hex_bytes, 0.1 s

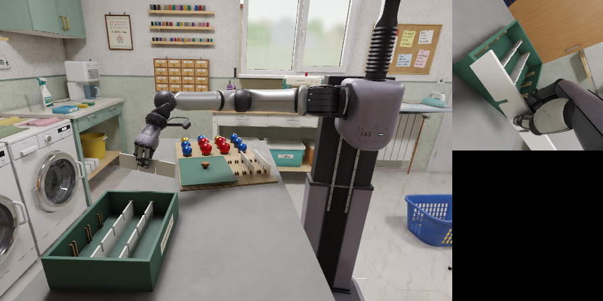R -235 294 691, -21 98 1, -23 -3 -97, 1, tips 12 33 105, 20 47 105, 5 46 105, -9 35 51. Base. Camera 1315, 1 34 94, 100 -2 0

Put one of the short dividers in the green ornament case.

800800800800800800FFF80080080080080080080080080080080080093C831801
